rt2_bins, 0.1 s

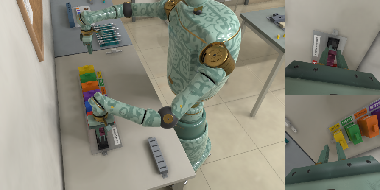R 535 -360 180, 0 0 -100, 26 97 0, 24. L 576 207 95, 6 2 -100, 100 0 6, 25. Base. Camera 591 909 1039, -21 -67 -71, -96 29 0

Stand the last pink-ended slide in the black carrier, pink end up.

0 128 128 128 128 128 128 199 129 128 126 128 131 128 203 128 128 128
